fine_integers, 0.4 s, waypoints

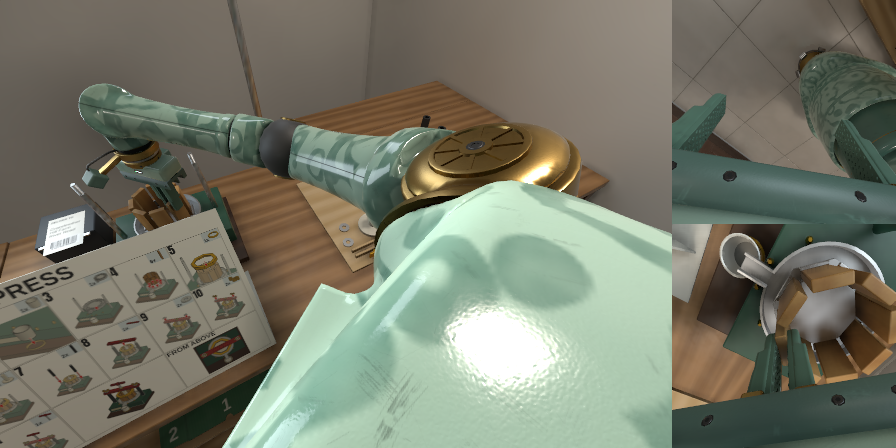R 597 -278 971, 0 0 -100, 99 17 0, 9. L 154 336 781, -1 0 -100, 0 -100 0, 110. Base. Head -63 51. Camera 88 -68 1408, 29 -57 -77, -89 -46 0
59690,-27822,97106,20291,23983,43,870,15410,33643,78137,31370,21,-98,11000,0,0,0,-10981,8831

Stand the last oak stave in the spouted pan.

59678,-27778,96773,20288,23979,49,0,15396,33633,78144,31371,21,-97,11000,-5,-7,-2,-10977,8831
